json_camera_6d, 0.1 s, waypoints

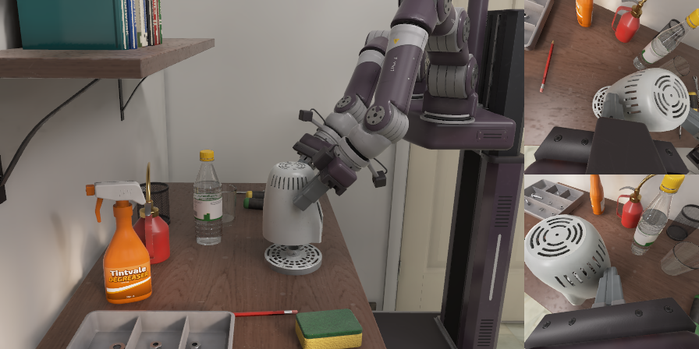R 60 23 1139, -65 74 -16, -59 -36 73, 0. L 79 54 1010, -65 66 37, 3 -46 89, 0. Camera 1246, 1 -96 -28
{"right": {"position": [0.060, 0.023, 1.139], "rotation": [-0.485, -0.564, -0.669, -0.585, -0.359, 0.727], "gripper": 0.000}, "left": {"position": [0.079, 0.054, 1.010], "rotation": [-0.757, -0.588, -0.285, 0.026, -0.462, 0.886], "gripper": 0.000}}

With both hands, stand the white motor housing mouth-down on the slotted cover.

{"right": {"position": [0.067, 0.039, 1.112], "rotation": [-0.463, -0.564, -0.684, -0.622, -0.342, 0.704], "gripper": 0.000}, "left": {"position": [0.084, 0.072, 0.996], "rotation": [-0.758, -0.584, -0.290, 0.029, -0.475, 0.879], "gripper": 0.001}}
